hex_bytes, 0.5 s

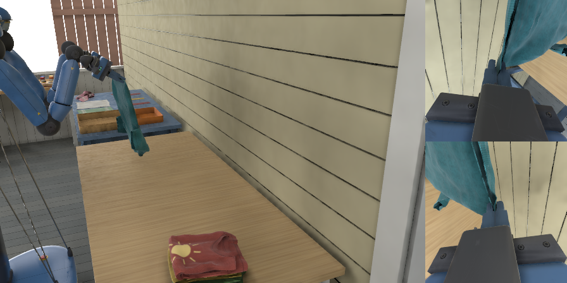R -416 281 1700, 76 56 33, 51 -83 23, 4. L -536 282 1969, 76 56 33, -51 83 -22, 5. Base. Camera 753, -1 33 95, 100 3 0

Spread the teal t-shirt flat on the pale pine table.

800800800800800800FFC800800800800800800FFF14A75181B
